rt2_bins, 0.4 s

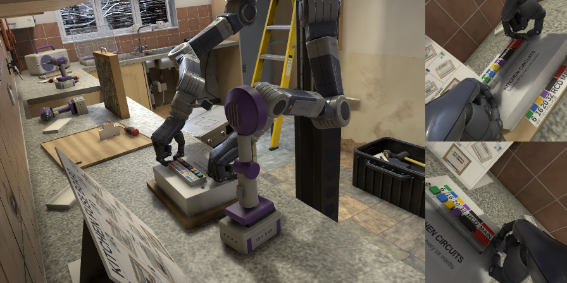R 568 127 975, 0 0 -100, 97 22 0, 3, tips 15 34 105, 21 60 108, 7 45 70, -10 41 62, -22 41 56. L 499 322 970, 1 -1 -100, -94 33 -1, 0, tips 18 -41 104, 19 -53 104, 7 -44 69, -10 -41 62, -21 -40 56. Base. Camera 869 1016 1402, -41 -83 -37, -87 48 -10

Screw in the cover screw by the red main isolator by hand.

0 128 128 128 128 128 128 255 128 134 127 128 121 127 128 128 128 128 128 128 128 128 128 128 128 128 128 128 128 255 128 128 128 128 128 128 128 128 128 128 128 128 128 128 128 128 128 128
